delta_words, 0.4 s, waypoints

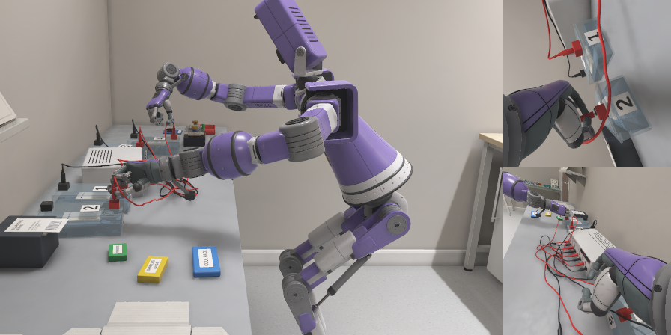R -299 366 1807, 29 94 -19, -55 0 -84, 10, tips 17 29 107, 18 65 108, 7 44 74, -10 40 66. L -338 419 1204, -68 32 -66, 70 3 -71, 0, tips 18 -36 106, 19 -56 108, 7 -45 63, -10 -43 56. Base. Camera 518, 1 27 96, 100 -4 0

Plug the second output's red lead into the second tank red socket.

R near 1 close 1t499499500i500500500m500500500r500500500 L down 15 tipaway 0 open 1t503477484i505522483m500500500r500501500 B500500500
